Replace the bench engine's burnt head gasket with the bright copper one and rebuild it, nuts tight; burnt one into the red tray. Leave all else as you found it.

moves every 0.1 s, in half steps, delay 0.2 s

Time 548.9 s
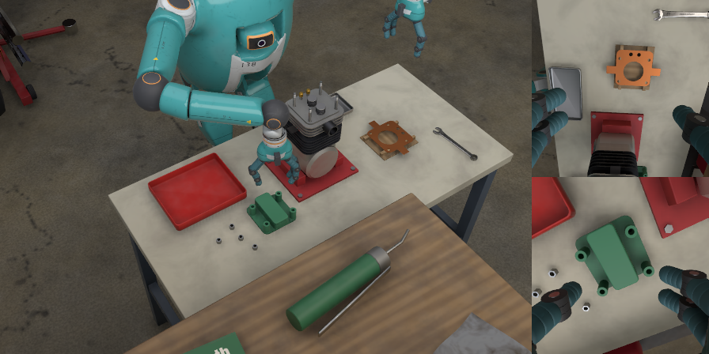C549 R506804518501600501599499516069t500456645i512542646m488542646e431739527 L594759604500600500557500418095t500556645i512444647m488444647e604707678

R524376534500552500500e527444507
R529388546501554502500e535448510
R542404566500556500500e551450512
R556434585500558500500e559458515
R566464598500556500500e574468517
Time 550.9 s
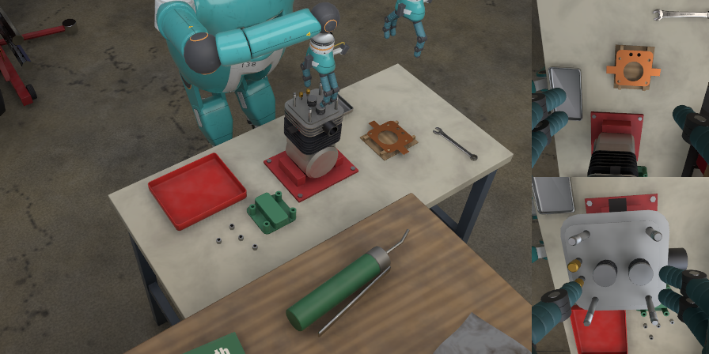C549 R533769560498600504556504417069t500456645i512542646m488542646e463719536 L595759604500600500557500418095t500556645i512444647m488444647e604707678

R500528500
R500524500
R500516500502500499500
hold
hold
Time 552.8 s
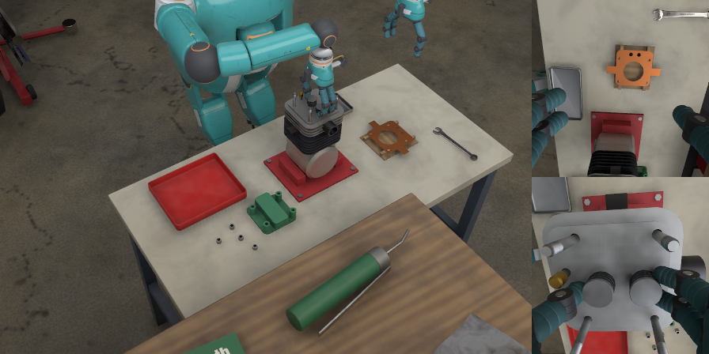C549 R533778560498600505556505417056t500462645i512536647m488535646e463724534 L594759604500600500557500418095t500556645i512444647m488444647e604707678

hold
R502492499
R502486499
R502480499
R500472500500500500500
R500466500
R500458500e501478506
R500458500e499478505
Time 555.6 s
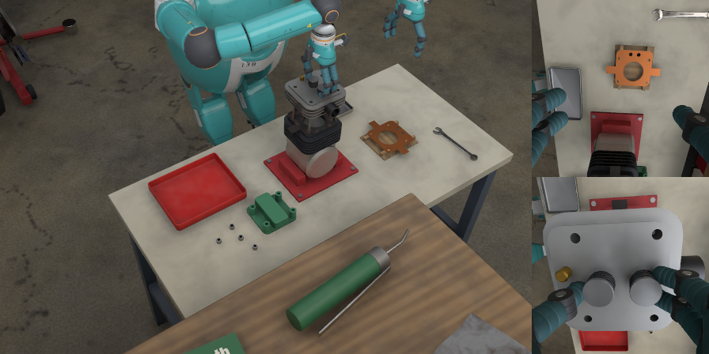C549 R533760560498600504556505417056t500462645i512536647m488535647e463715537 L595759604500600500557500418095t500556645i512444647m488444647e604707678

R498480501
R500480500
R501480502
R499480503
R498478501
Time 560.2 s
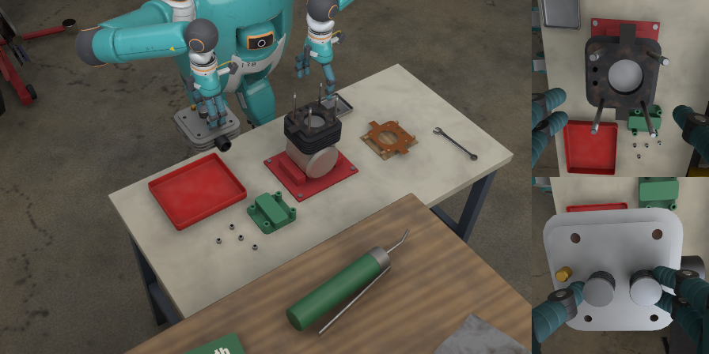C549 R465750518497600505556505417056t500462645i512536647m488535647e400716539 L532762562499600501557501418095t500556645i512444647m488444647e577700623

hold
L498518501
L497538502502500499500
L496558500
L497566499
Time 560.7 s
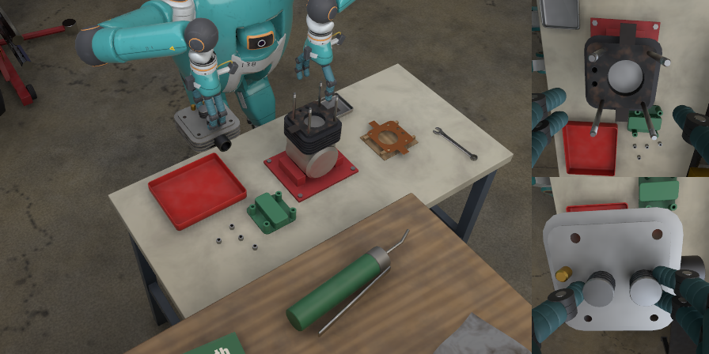C549 R465750518498600505556505417056t500462645i512536647m488535647e400716539 L532765562500600501557501418095t500556645i512444647m488444647e577700622

L498570501
R501490502 L499566503
L501556502
L501546502
L500534500
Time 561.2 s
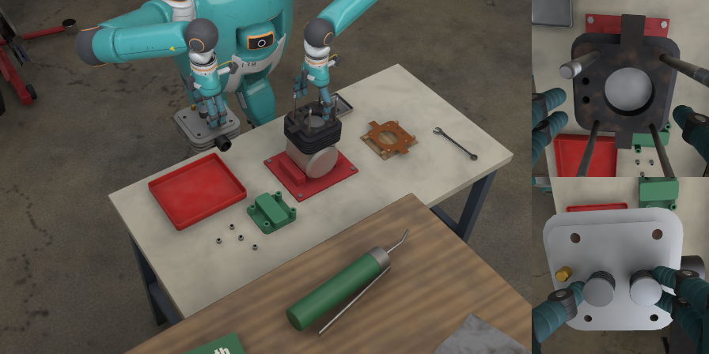C549 R465750518498600505556505417056t500462645i512536647m488535647e400716539 L531782562500600502557501418095t500556645i512444647m488444647e578708618

L499526503e498504497
L501512502e496498498
hold
L501500502
hold
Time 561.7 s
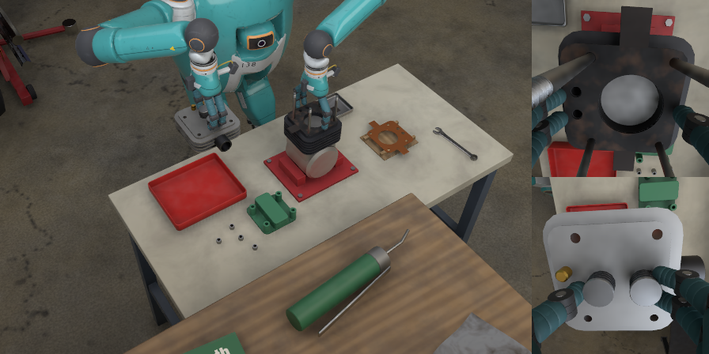C549 R465751518497600505556505417056t500462645i512536647m488535647e400717539 L531790562500600502557501418095t500556645i512444647m488444647e578712617

hold
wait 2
L500502500
L500504500
L501506502
L499506503t500493500i500505500m500505500
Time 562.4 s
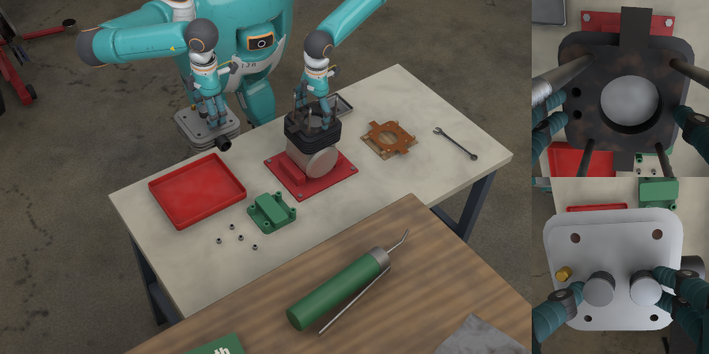C549 R465750518498600505556505417056t500462645i512536647m488535647e400716539 L531790562500600501557501418095t500556645i512444647m488444647e578711617

hold
Li500505500m500505500
L501504502t500496500i500506500m500506500
Li500506500m500506500
Li500506500m500506500
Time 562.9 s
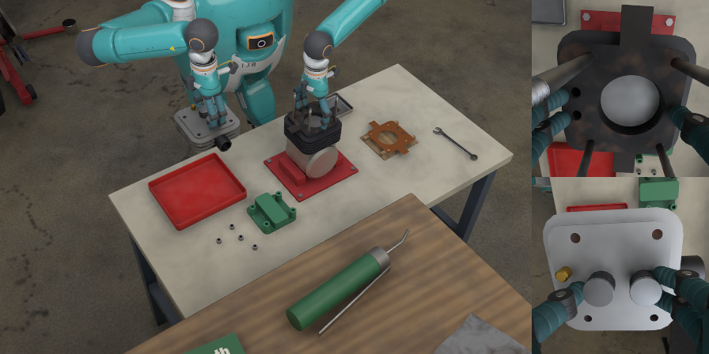C549 R465750518498600505556505417056t500462645i512536647m488535647e400716539 L531790562500600501557501418087t500552645i512448646m488448646e578712617

Lt500500501i500503501m500503501
Lt500489501i500511501m500511501
Lt500478499i500519500m500519500
Lt500473498i500522499m500522499
Lm500522499
L503504501
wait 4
L501494502
L501488502
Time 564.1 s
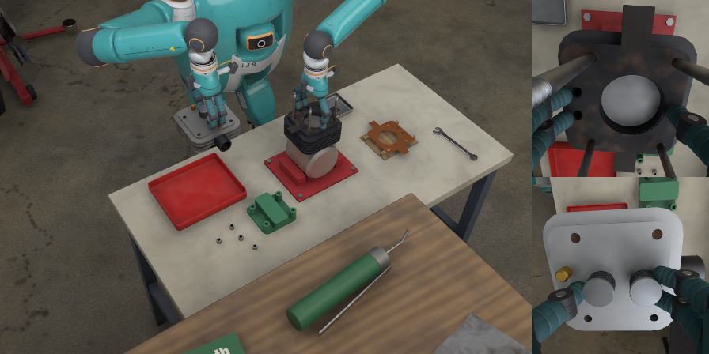C549 R465750518498600505556505417056t500462645i512536647m488535647e400717539 L531790562500600501557501418085t500551646i512449647m488449647e578712617

L503478501
L501474502
L501470502
L501468502
L503470501
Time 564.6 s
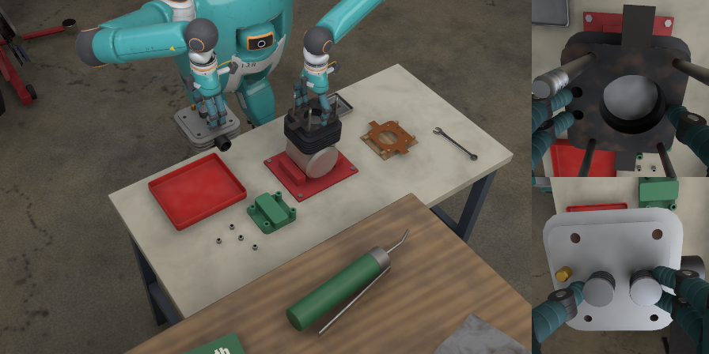C549 R465750518498600505556505417056t500462645i512536647m488535647e400717539 L531786563500600502557501418085t500551646i512450647m488450647e578710618

L503472501
L503470501
L501468502
L501470502
L501470502
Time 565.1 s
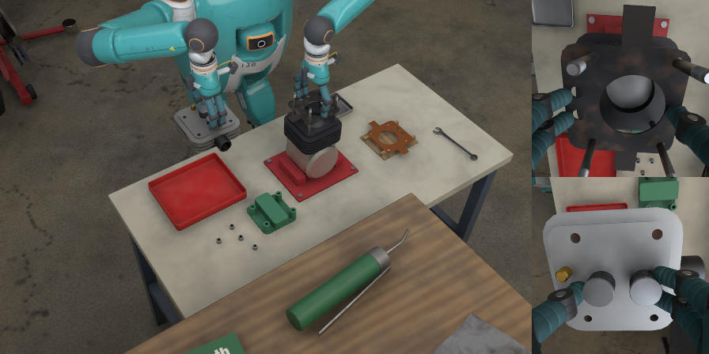C549 R465750518498600505556505417056t500462645i512536647m488535647e400716539 L531778563500600502557501418085t500551646i512450647m488450647e578707619

L501472502
L501472502
L501470502
L501470502
L500472500
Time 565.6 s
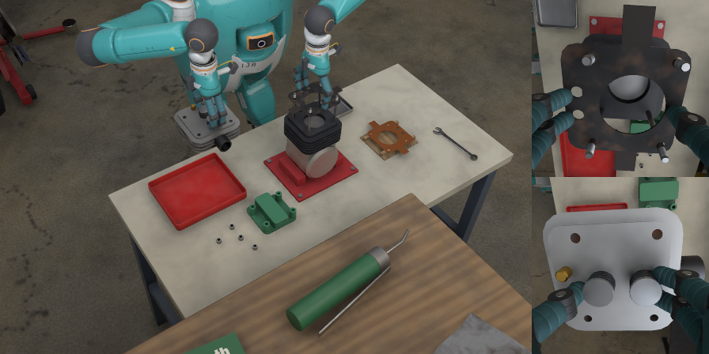C549 R465750518498600505556505417056t500462645i512536647m488535647e400717539 L531771563500600501557501418085t500551646i512450647m488450647e577704620

L499472498
L491470484
L483470471
L481474467
L483478471
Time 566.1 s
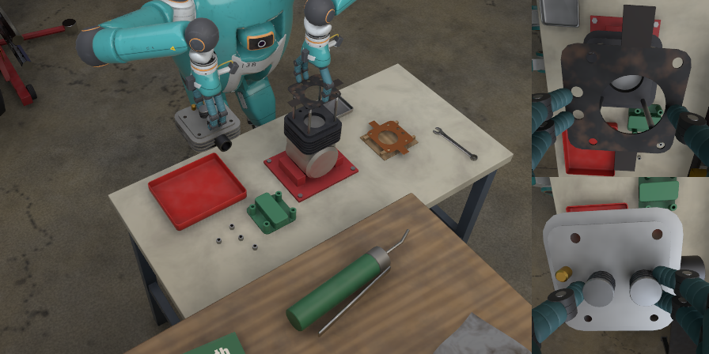C549 R465750518497600505556505417056t500462645i512536647m488535647e400716539 L530763560500600501557501418085t500551646i512450647m488450647e575701620

L490486483
hold
hold
hold
B500498500
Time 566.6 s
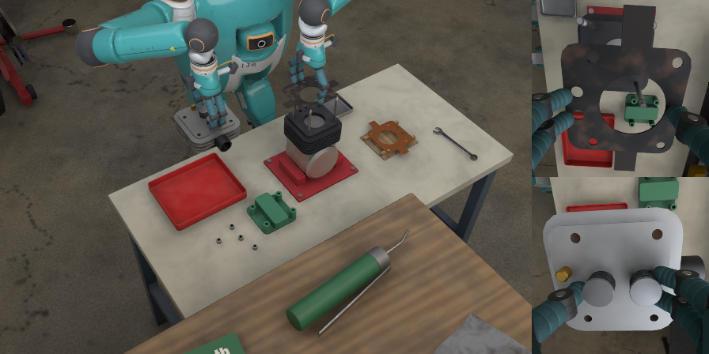C549 R465750518497600505556505417056t500462645i512536647m488535647e400717539 L527760555500600502557501418085t500551646i512450647m488450647e569701616

B499494500
B498487500
B498480500
B497474500
B496470500
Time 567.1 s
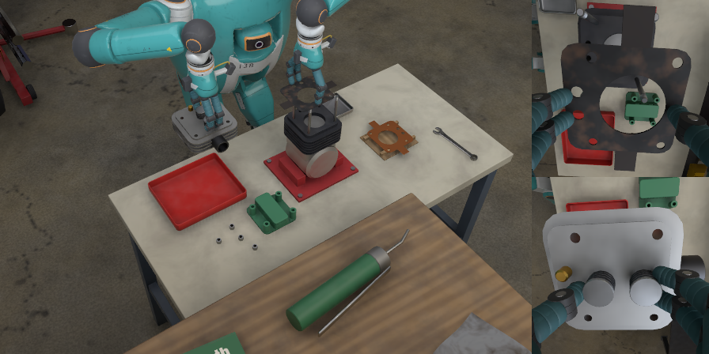C549 R462750517497600504556505417056t500462645i512536647m488535647e397717538 L524760553500600501557501418085t500551646i512450647m488450647e567701615

B496468500
B496466500
B496466500
B496467500
B497470500
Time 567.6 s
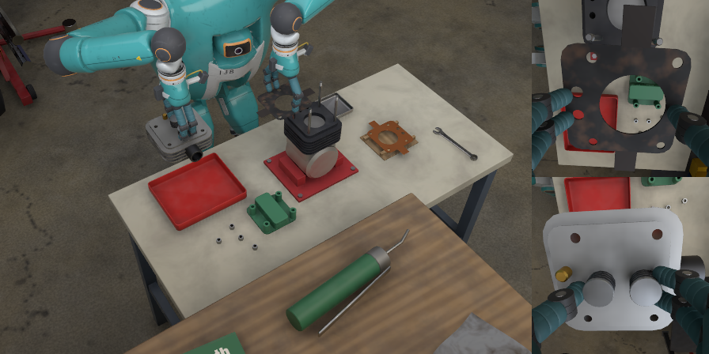C549 R447750509497600505556505417056t500462645i512536647m488535647e383716531 L509760545500600501557501418085t500551646i512450647m488450647e553701607

B497474500
B497480500
B498487501
B499493501
hold
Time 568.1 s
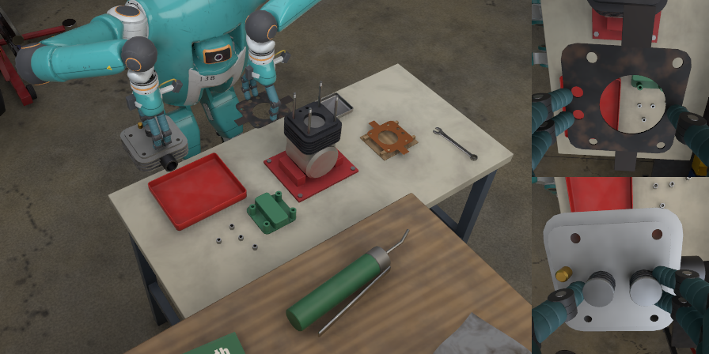C549 R434750501498600505556505417056t500462645i512536647m488535647e370717523 L496760538500600502557501418085t500551646i512450647m488450647e539701600

hold
B500499499
B500496499
B500495500
B499494501
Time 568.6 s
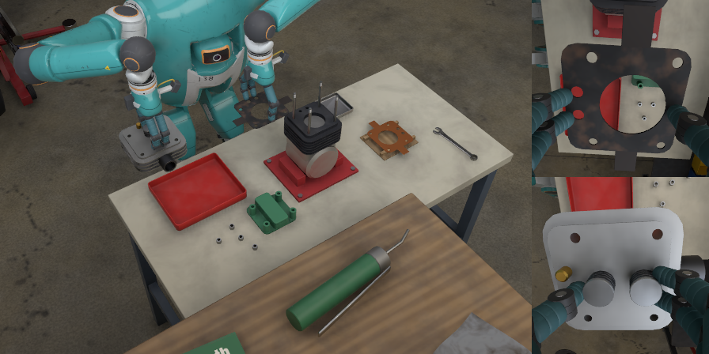C549 R433750501497600505556505417056t500462645i512536647m488535647e368717522 L496760538500600501557501418085t500551646i512450647m488450647e537701599

B499494500
B499493500
B499492500
B499492500
B499491500
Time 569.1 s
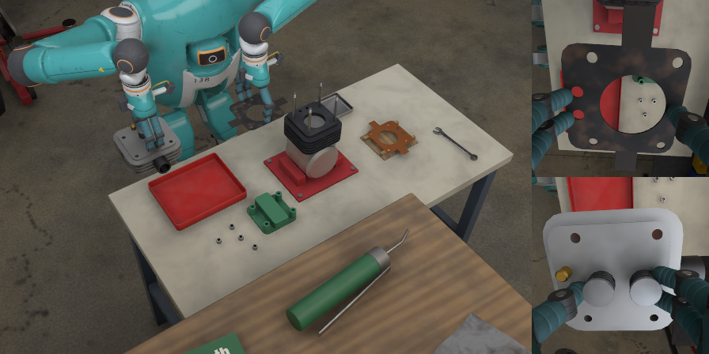C549 R430750500497600505556505417056t500462645i512536647m488535647e365716521 L493760536500600501557501418084t500551646i512450647m488450647e535701598

B499490500
B499490500
B499490500
B499490500
B499489500
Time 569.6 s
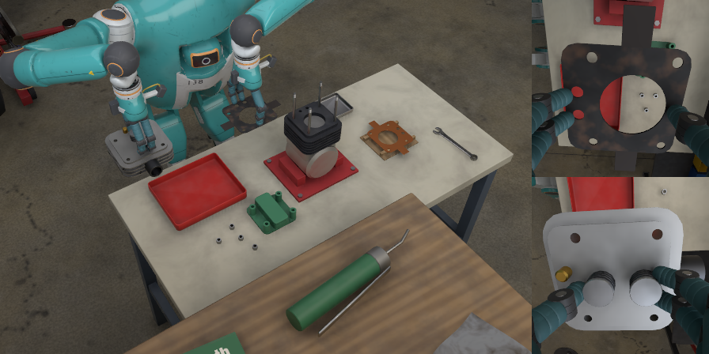C549 R426750497498600505556505417056t500462645i512536647m488535647e361716518 L488760534500600501557501418085t500551646i512450647m488450647e530701595

B498489500
B498489500
B499490500
B499490500
B499490500
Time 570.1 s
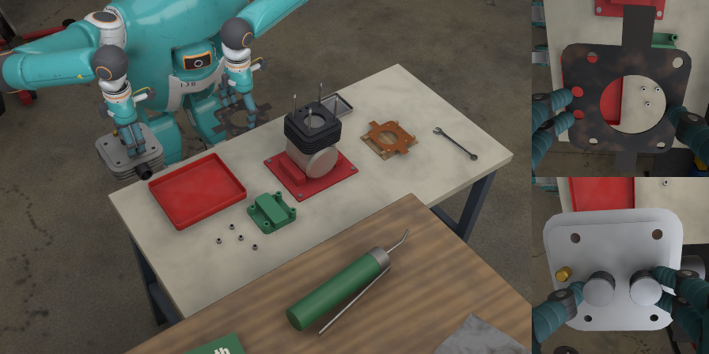C549 R420750494498600505556505417056t500462645i512536647m488535647e356717516 L483760531500600501557501418084t500551646i512450647m488450647e525701593

B499490500
B499491500
B499492500
B499493500
B499494500
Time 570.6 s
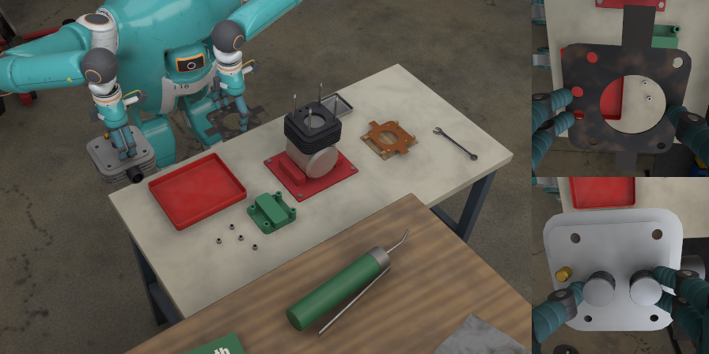C549 R416750492498600505556505417056t500462645i512536647m488535647e351717513 L478760528500600501557501418084t500551646i512450647m488450647e520701590

B499494500
B499495500
B500496500
B500497500
hold
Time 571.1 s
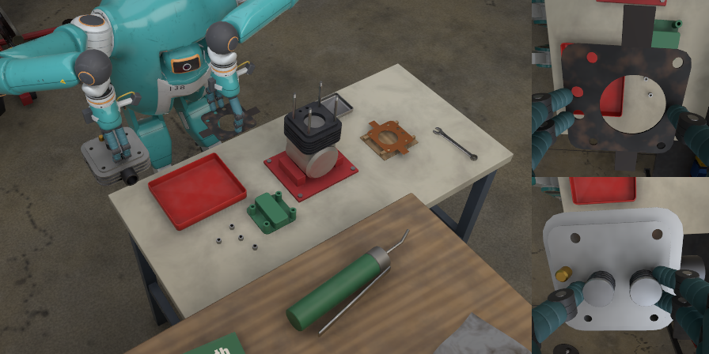C549 R413750490498600505556505417056t500462645i512536647m488535647e348717512 L475760527500600501557501418085t500551646i512450647m488450647e517701589

hold
B500499500
hold
hold
B500499500
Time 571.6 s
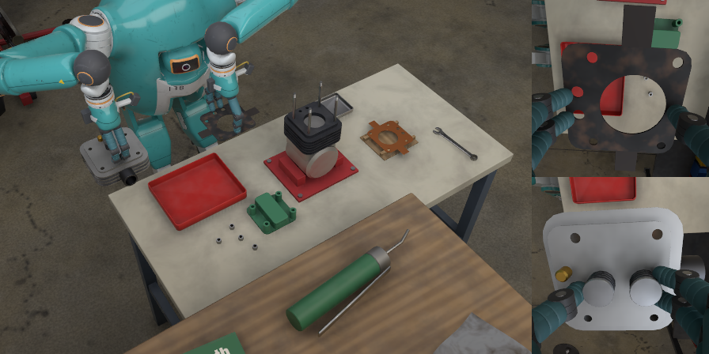C549 R413750490498600505556505417056t500462645i512536647m488535647e347716511 L475760527500600501557501418084t500551646i512450647m488450647e517701588

B500498500
hold
B499498500
B499497500
B500497500
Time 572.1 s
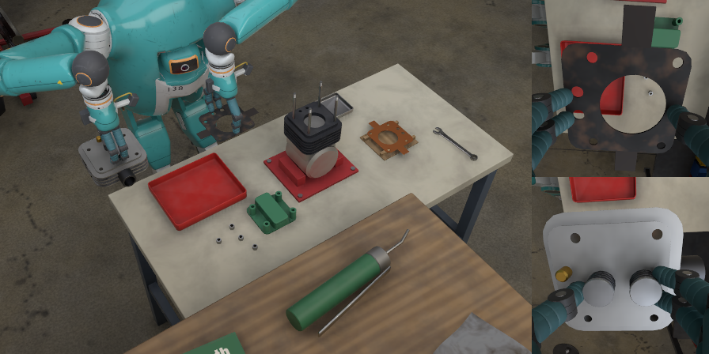C549 R412750489497600505556505417056t500462645i512536647m488535647e347717511 L474760526500600501557501418084t500551646i512450647m488450647e516701588

B500497500
B499496500
B499496500
B500496500
B500496500
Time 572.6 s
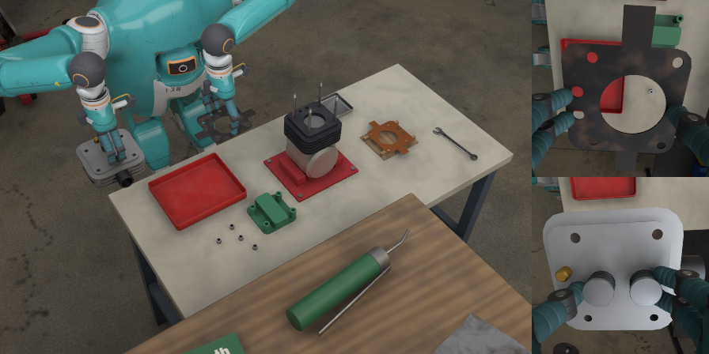C549 R410750489497600505556505418056t500462645i512536647m488535647e345717510 L473760525500600501557501418084t500551646i512450647m488450647e515701587

B499495500
B499495500
B500495500
B500495500
B499495500
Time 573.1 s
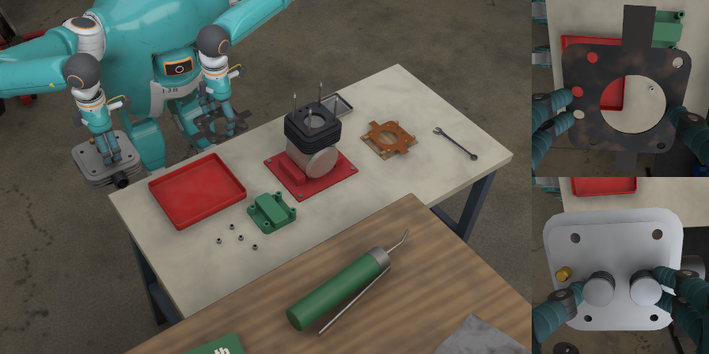C549 R408750488498600505556505417056t500462645i512536647m488535647e343717509 L470760524500600501557501418084t500551646i512450647m488450647e512701586

B499495500
B499495500
B499495500
B500494500
B500494500
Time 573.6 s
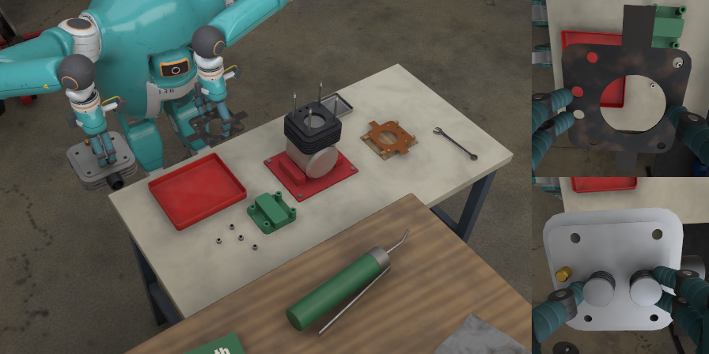C549 R405750486498600505556505417056t500462645i512536647m488535647e340716507 L468760523500600501557501418084t500551646i512450647m488450647e510701584

B499494500
B499495500
B499495500
B499495500
B500495500
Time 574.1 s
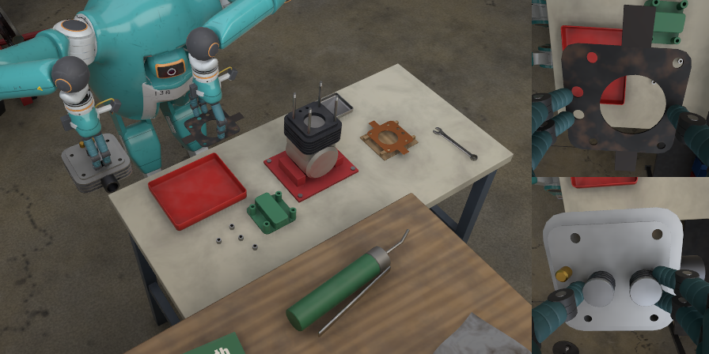C549 R403750485498600505556505417056t500462645i512536647m488535647e338717506 L465760521500600501557501418084t500551646i512450647m488450647e507701583

B500495500
B499495500
B499495500
B500496500
B500496500
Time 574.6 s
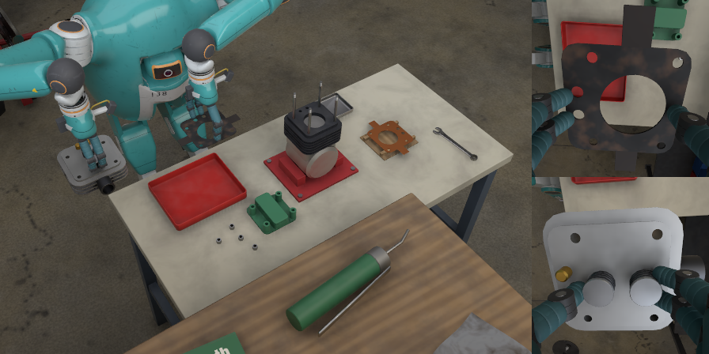C549 R401750484497600505556505417056t500462645i512536647m488535647e336717505 L463760520500600502557501418084t500551646i512450647m488450647e505701582

B499496500
B499496500
B500496500
B500497500
B500497500
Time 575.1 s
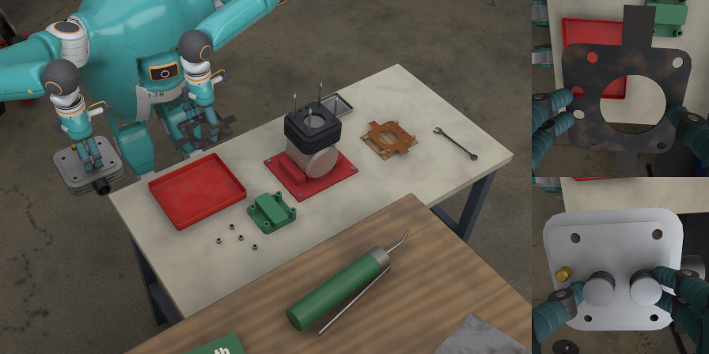C549 R398750483498600505556505417056t500462645i512536647m488535647e333716504 L461760519500600501557501418084t500551646i512450647m488450647e503701581

hold
B500498500
hold
B499498500
hold
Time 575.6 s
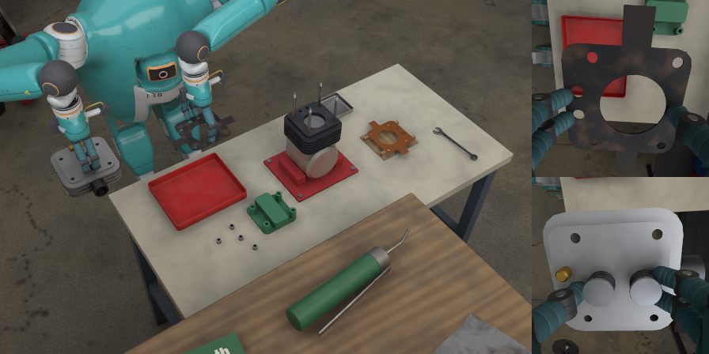C549 R398750482498600505556505417056t500462645i512536647m488535647e333717503 L460760518500600501557501418084t500551646i512450647m488450647e502701580

hold
hold
B500496500
B499489501
B498480501
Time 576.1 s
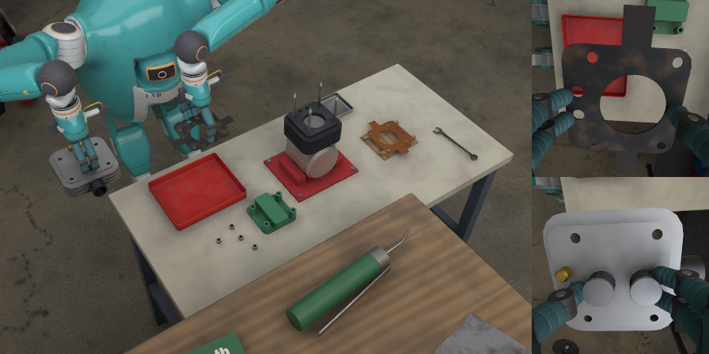C549 R397750482497600505556505417056t500462645i512536647m488535647e332716503 L459760518500600501557501418084t500551646i512450647m488450647e501701580

B497474500
B496472499
B497475500
B498481500
B499490500
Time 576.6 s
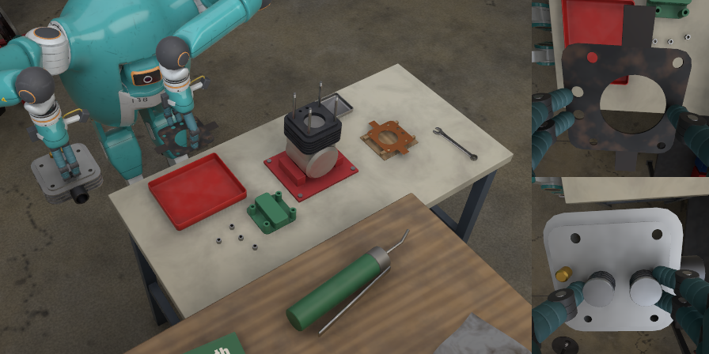C549 R386750476498600505556505417056t500462645i512536647m488535647e323716498 L449760512500600502557501418084t500551646i512450647m488450647e492701575

hold
hold
hold
hold
hold
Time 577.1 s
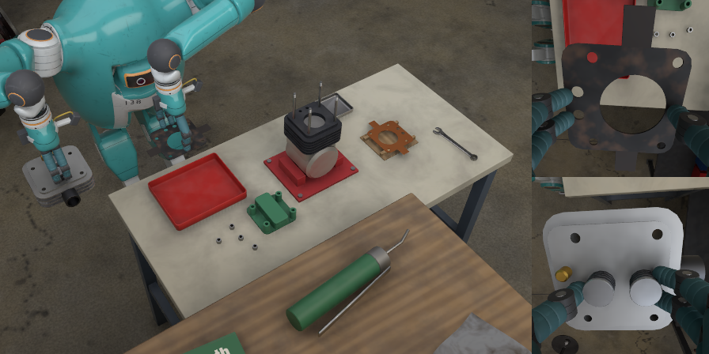C549 R384750475497600505556505418056t500462645i512536647m488535647e318717495 L446760511500600501557501418084t500551646i512450647m488450647e488701573

hold
hold
hold
hold
L502512511
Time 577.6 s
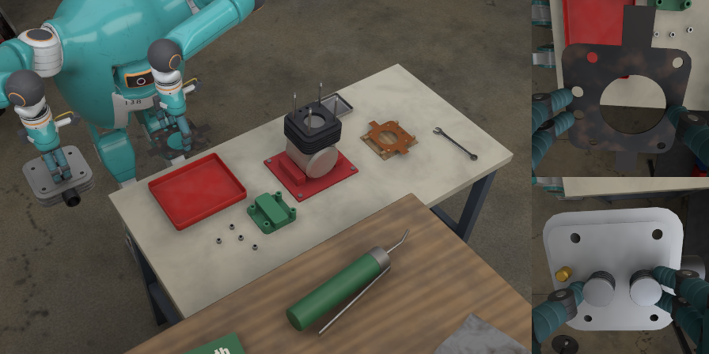C549 R384750474497600505556505418056t500462645i512536647m488535647e318717495 L446760511500600501557501418084t500551646i512450647m488450647e488701573

L504530523
L508552539
L512570553
L514590565
L515602570
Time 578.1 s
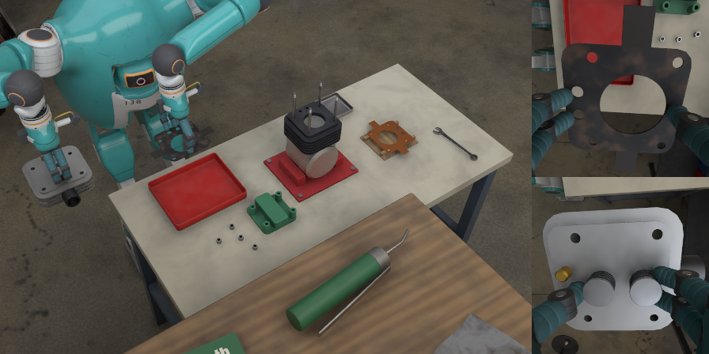C549 R383750474498600505556505418056t500462645i512536647m488535647e318716495 L447768517500600501557501418084t500551646i512450647m488450647e492702574

L513608566500502500500
Rt500527493i500477494 L510614557
L507618540e515552489
L504622523e505554481
L503610510
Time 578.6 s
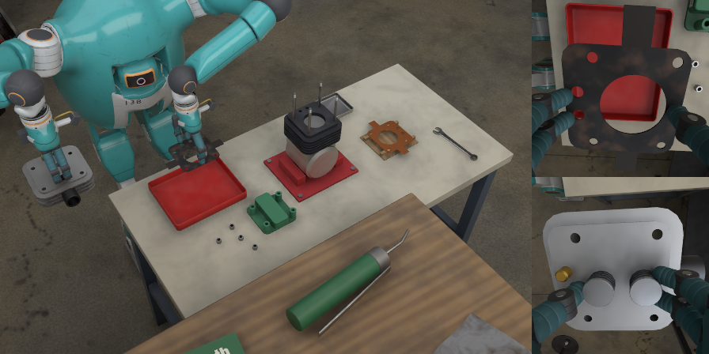C549 R384750474498600505556505418056t500462645i512536647m488535647e318717495 L450797533500600501556501417084t500551646i512450647m488450647e503712579

L502594503500502500500
L501570502
L498544501
L500520500
hold
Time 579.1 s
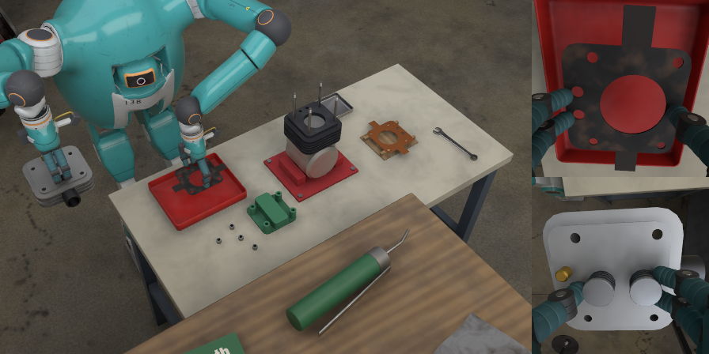C549 R384750474497600505556505418056t500462645i512536647m488535647e318716495 L450822535500600502556501417084t500551646i512450647m488450647e503726574

hold
hold
L501508502
L502522503
L503532505
L504532502
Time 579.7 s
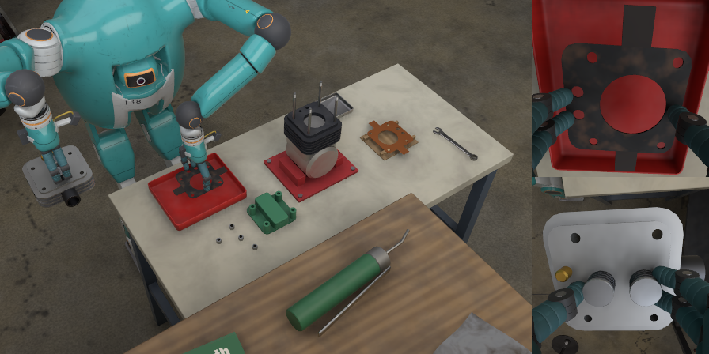C549 R384750474498600505556505418056t500462645i512536647m488535647e318716495 L451826535500600501556501417084t500551646i512450647m488450647e503729573

L503532501
L501534502
L499530503e493516492
L498524501e494510494
L500512500
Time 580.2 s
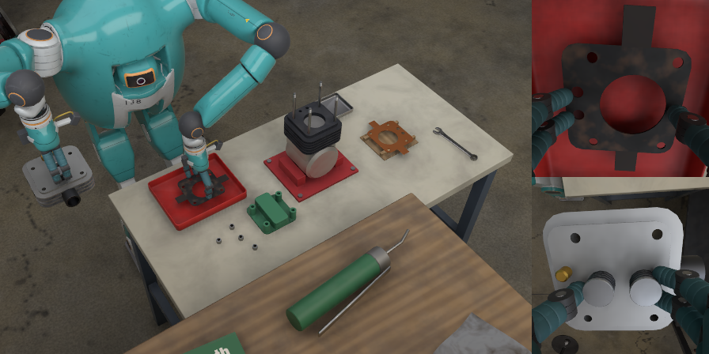C549 R384750474497600505556505418056t500462645i512536647m488535647e318716495 L451835536500600502556501417084t500551646i512450647m488450647e502735572

hold
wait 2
L500502500
L500506500
L499510503
L499510503
